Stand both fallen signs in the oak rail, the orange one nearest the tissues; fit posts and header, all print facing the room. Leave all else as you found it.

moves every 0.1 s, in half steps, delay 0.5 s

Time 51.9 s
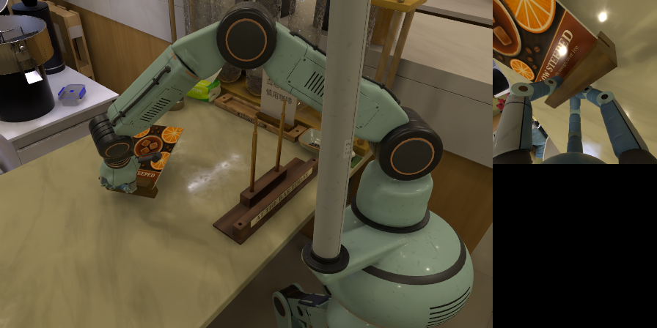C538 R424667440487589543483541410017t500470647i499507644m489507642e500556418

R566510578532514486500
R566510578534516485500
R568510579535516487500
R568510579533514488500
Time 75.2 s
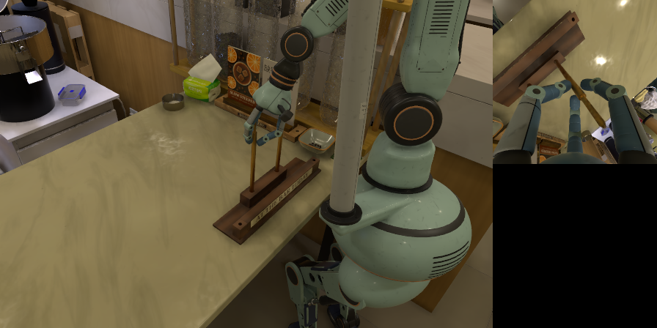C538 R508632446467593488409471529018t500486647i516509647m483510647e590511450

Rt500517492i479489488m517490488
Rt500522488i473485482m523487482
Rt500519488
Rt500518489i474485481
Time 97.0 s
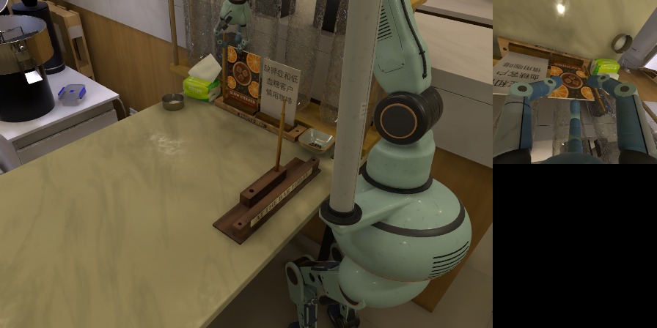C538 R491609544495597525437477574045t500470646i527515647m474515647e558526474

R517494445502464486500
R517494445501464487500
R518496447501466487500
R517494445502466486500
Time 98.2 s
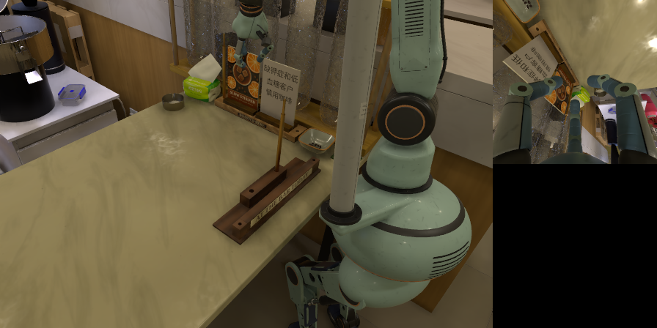C538 R503606509501596530400500502045t500470646i527515647m474515647e575514456

R517494448498464484500
R517496448499466486500
R517498448499466486500
R515504452499470486500
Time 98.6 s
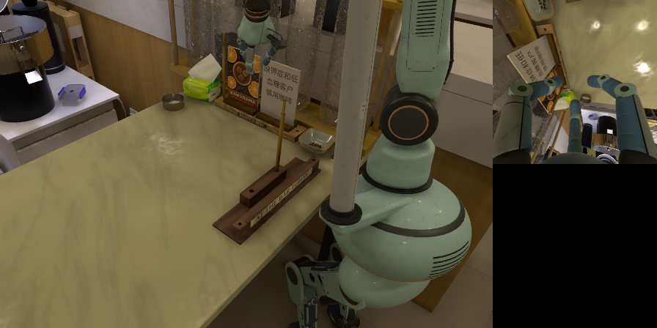C538 R507604497503595532404511475045t500470646i527515647m474515647e582512452

R511514465500478490500
R506520478498486494500
R503516490
R499510498
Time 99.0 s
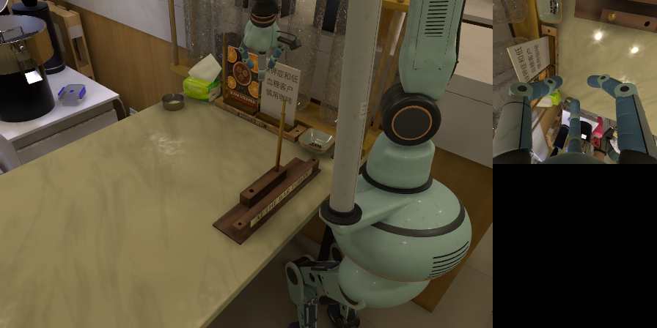C538 R511603485505594533416521451045t500470646i527515647m474515647e587512450

R500506500500500500500
hold
hold
hold
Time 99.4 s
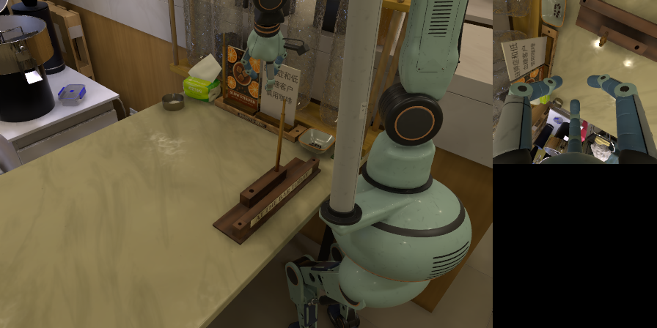C538 R514606479506594533426527439045t500470646i527515647m474515647e589511450

B496498500
B485493500
B471487500
B464484500
B467485500
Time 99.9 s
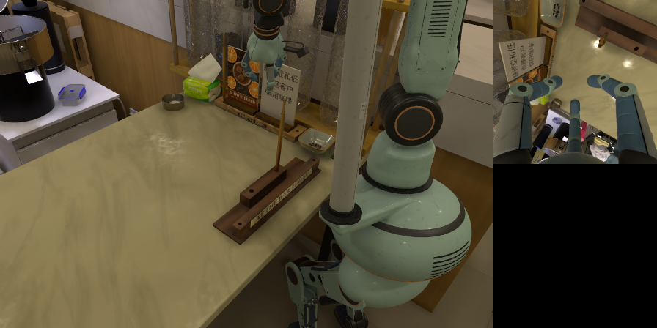C538 R514607479506594533426527439045t500470646i527515647m474515647e588511450

R498500501 B479491500
hold
hold
hold
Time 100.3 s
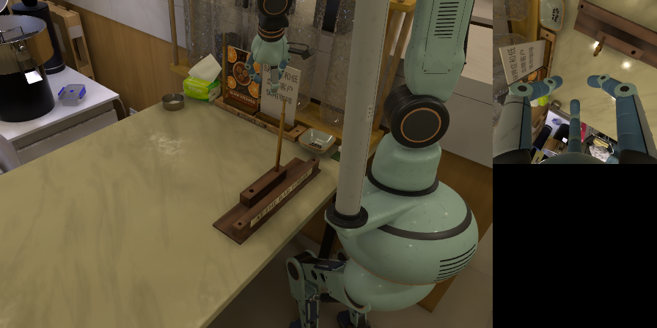C538 R518608475507594533426527439045t500470646i527515647m474515647e594511446

hold
hold
hold
hold
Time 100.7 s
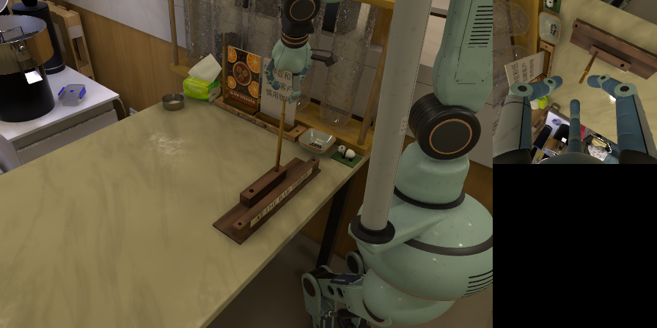C538 R528607467506594534426527439045t500470646i527515647m474515647e602511439

hold
hold
R500506500
R498514501
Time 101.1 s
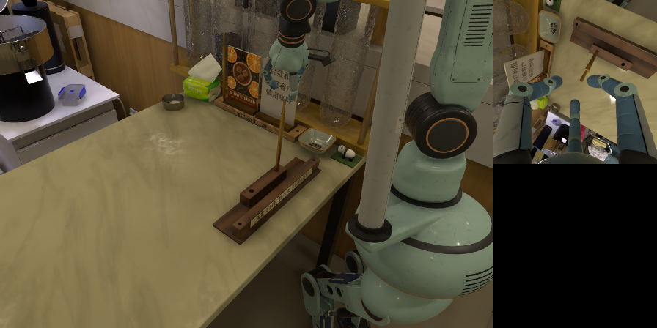C538 R527607468506594533426527439045t500470646i527515647m474515647e601511439

R498528501
R497544500
R497554500
R497558500
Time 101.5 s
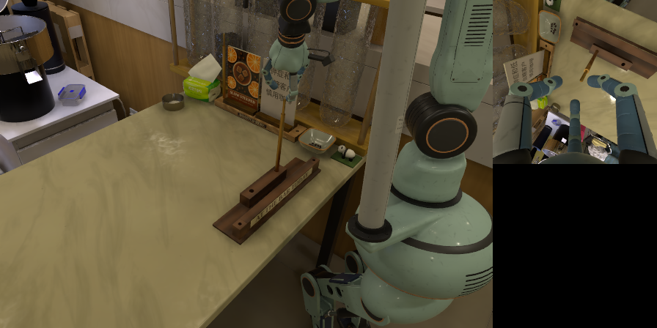C538 R527607468506594533426527439045t500470646i527515647m474515647e601511439

R498560501
R500560500t500505500i495497500m505497500
R500550500t500511500i489494500m510494500
R500536500t500511500i489494500m510494500
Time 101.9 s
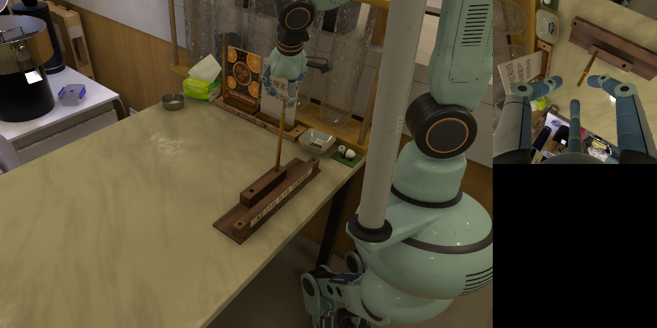C538 R526613468506594533426527439045t500470646i527515647m474515647e598512440

R500520500t500511500i489494500m511494500
R500508500t500509500
Rt500505499i493496497m507496497
Rt500503500i495497499m504497499
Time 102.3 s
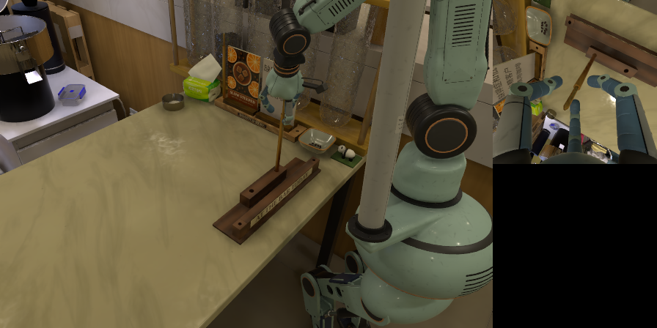C538 R526626468507594533426527439043t500471646i526515647m475515647e590513441

Rt500504498i494496497m506496497
Rt500511495i486492492m514492492
Rt500517490i479488485m521488485
Rm521488485
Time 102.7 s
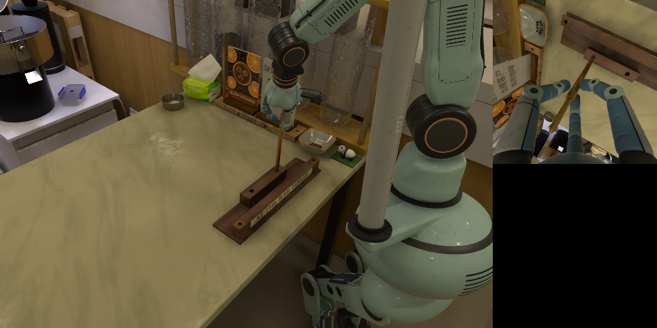C538 R526631468506594533426527439015t500485646i514508647m487508647e586514442

hold
Ri481489487
hold
hold
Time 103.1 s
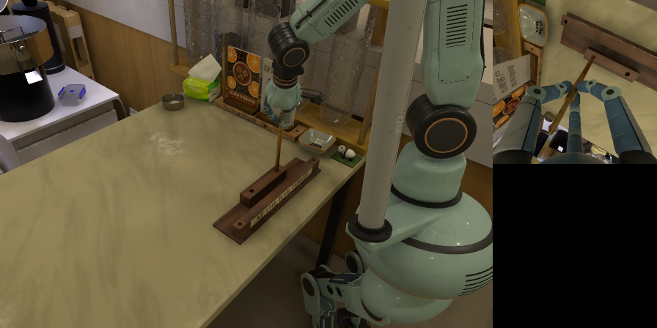C538 R526631468506594533426527439008t500487646i510506646m490506646e587514442

hold
R500496500
R500488500
R502470499
R502456499
R500448497
R499450498
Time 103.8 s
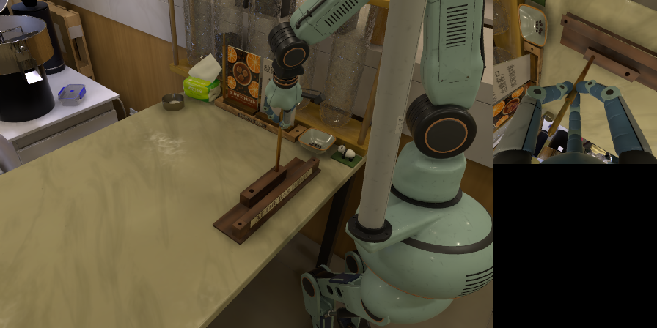C538 R526631468506594533426527439007t500488645i509505645m490506645e587514442

R500466500
R500482500
hold
R500498500
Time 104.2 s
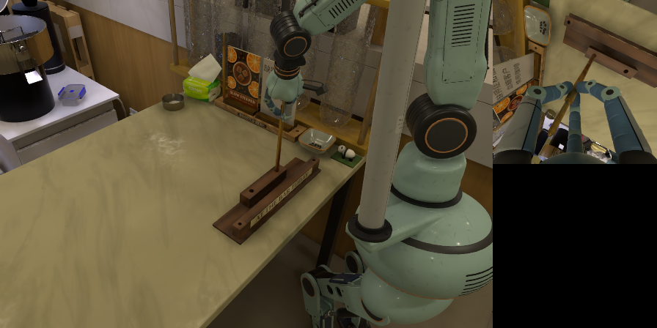C538 R526624468506594533426526439007t500488645i509505645m490506645e591513441

hold
hold
R501500504
R505500514500496500500
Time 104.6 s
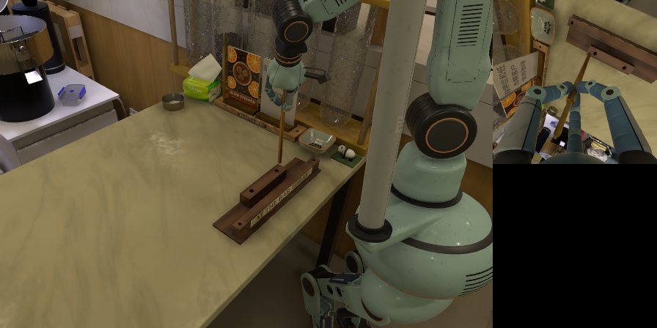C538 R526618467506594533426527439006t500489645i509505645m490506645e595512440

R513500535500490500500
R522498558498486501500
R527496574498482501500
R532496585498478501500
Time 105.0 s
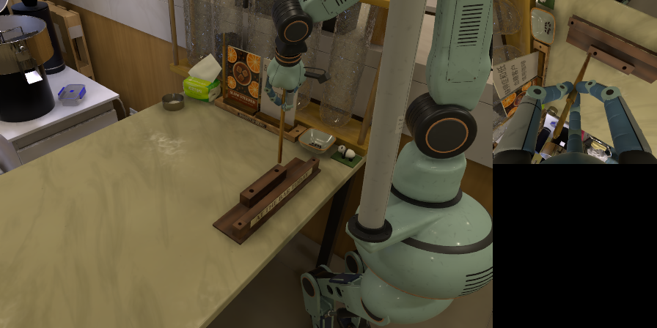C538 R526618467506594533426527439006t500489645i509505645m490506645e596512440

R535498593498476501500
R535498596498476501500
R536496597498476501500
R535498596498476501500
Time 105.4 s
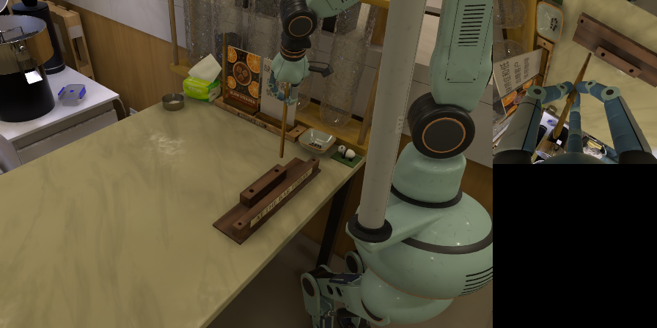C538 R529618477503595532431525433006t500489645i509505645m490506645e598512440

R533502590500482500500
R531504584500488500500
R530508575500490500500
R527512564503494500500
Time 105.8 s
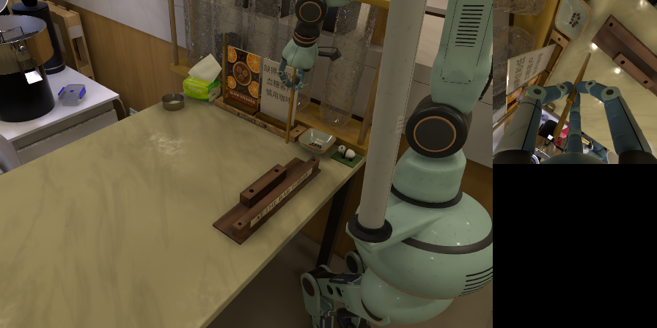C538 R536618497496595530443522421006t500489645i509505645m490506645e601511438

R520518547503496500500
R515522534
R511524519
R508522511
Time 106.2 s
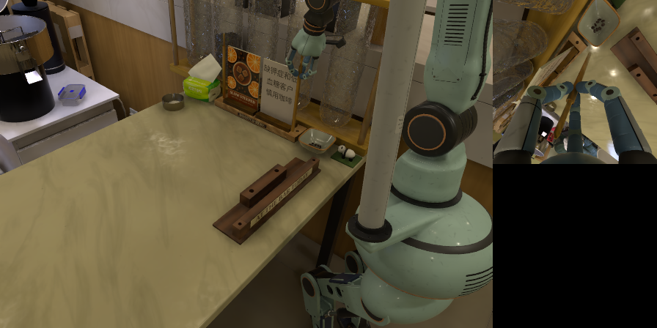C538 R543618515492596527454520414006t500489645i509505645m490506645e597512442

R505516504
R501508502
hold
hold
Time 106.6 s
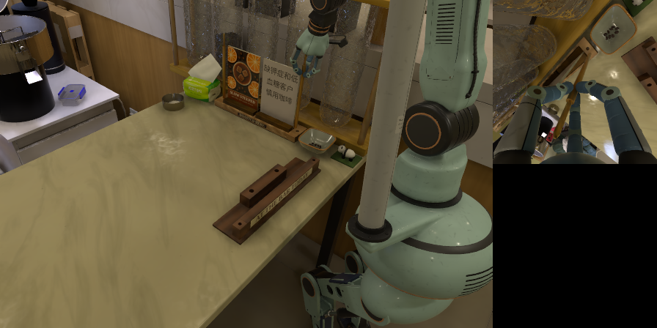C538 R547622525491596527456520413006t500489645i509505645m490506645e594514448

Ri481490487m520487485
hold
hold
R501502502
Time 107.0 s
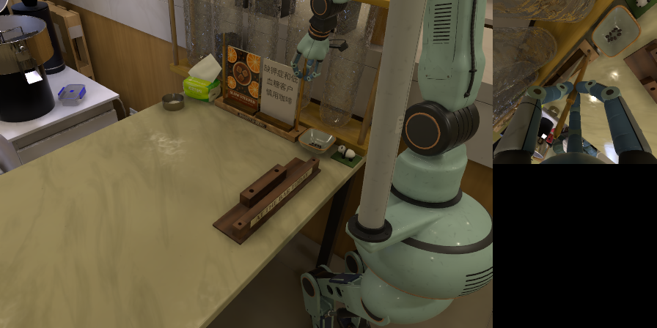C538 R548625526491596527456521413006t500489645i509505645m490506645e593515450

R504504505
R506504505
R506504505
R505504504
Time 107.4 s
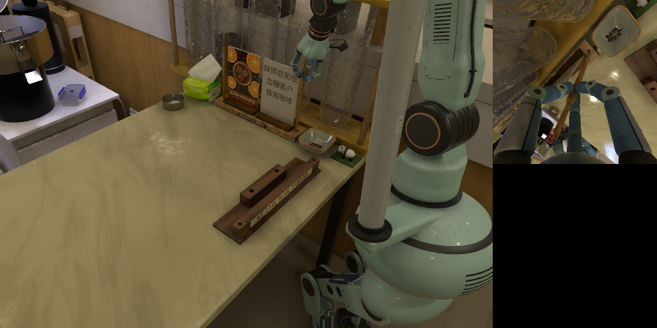C538 R548625526491596528456521413006t500489645i509505645m490506645e593515450

R505504504
R504504502
R500504500
R500506500
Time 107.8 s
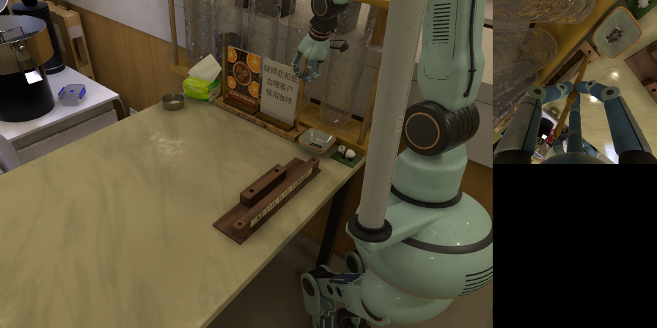C538 R549626527491596527456521413006t500489645i509505645m490506645e593515450

R500510500
R501512502
R500500500
hold
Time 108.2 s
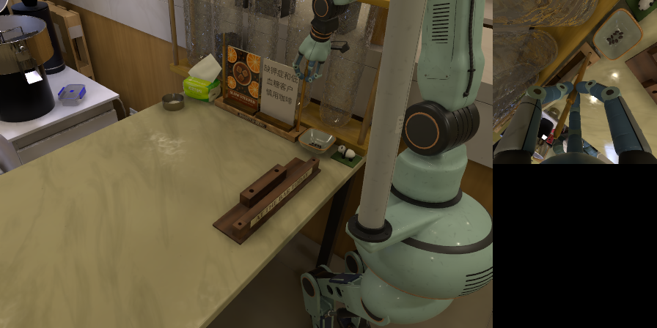C538 R549627527491596528456521413006t500489645i509505645m490506645e592515451

hold
hold
hold
hold
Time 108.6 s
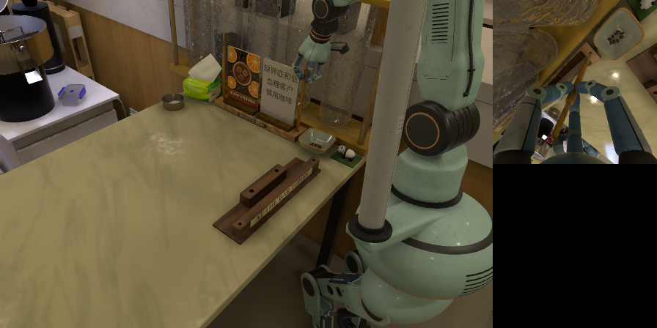C538 R549628528491596528456521413006t500488645i509505645m490505645e592515451

R500496500
R498492497
R493490490
R489492485
R489494485
R490496490
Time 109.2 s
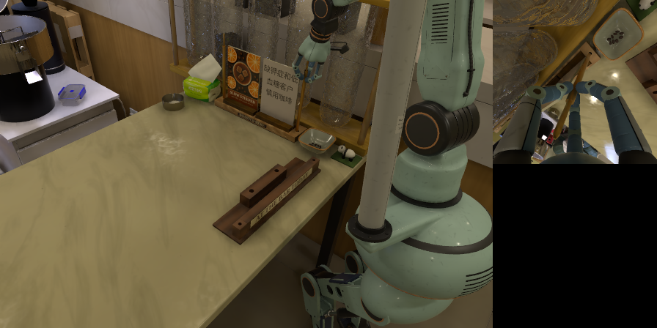C538 R549628528491596528456521413006t500488645i509505645m490505645e592515451

R495498494
hold
hold
Rt499515492i482490489
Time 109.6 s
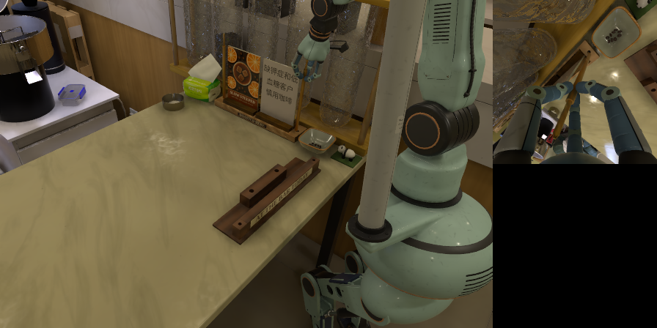C538 R548626526491596528456521413006t500488645i509505645m490505645e593515450

hold
R502500503
R504502505
R505504506
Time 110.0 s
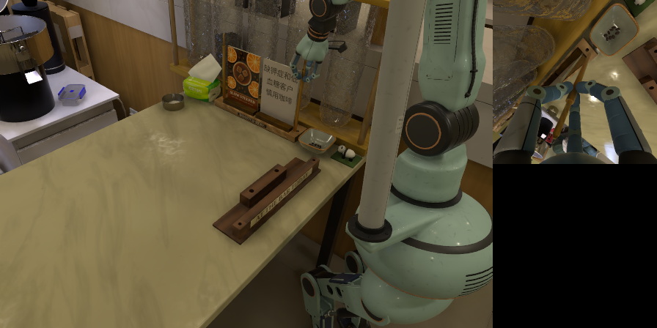C538 R547626524491596528456521413006t500488645i509505645m490505645e593514449

R508504507
R508502507
R508502507
R508504507
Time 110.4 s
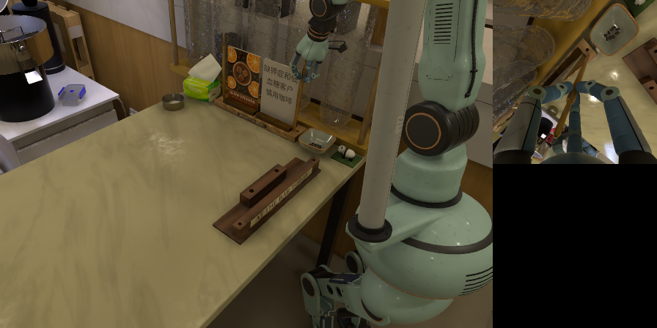C538 R547626524491596528456521413006t500488645i509505645m490505645e593514449

R508504507
Rt499516491i481490488
R501500502
R500504500
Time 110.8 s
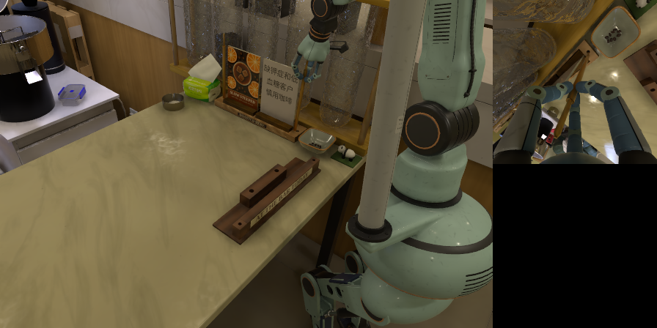C538 R548626526491596527456521413006t500488645i509505645m490505645e593515450

R500506500
R500508500
R500512500
R500500500
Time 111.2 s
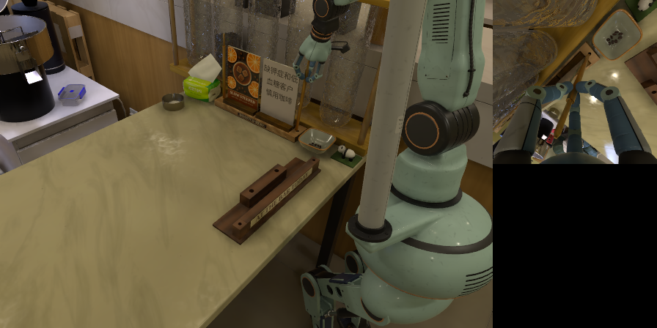C538 R550627527491596527456521413006t500488645i509505645m490505645e592515451

hold
hold
hold
hold
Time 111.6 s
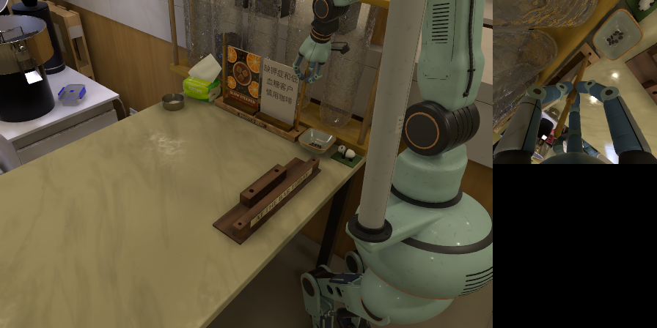C538 R550628527491596528456521413006t500488645i509505645m490505645e592515451

hold
R499496498
R498494497
R494492492
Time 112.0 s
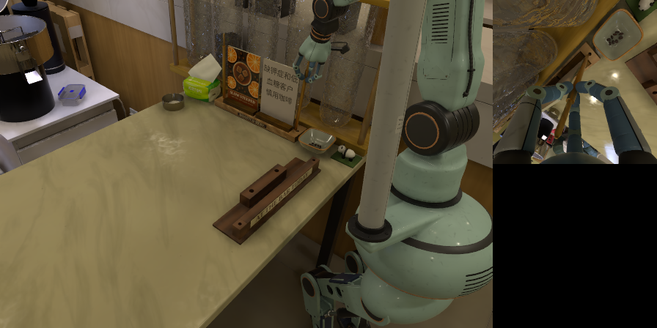C538 R550628527491596528456521413006t500488645i509505646m490505645e592515451

R491492487
R491494487
R490496490
hold
hold
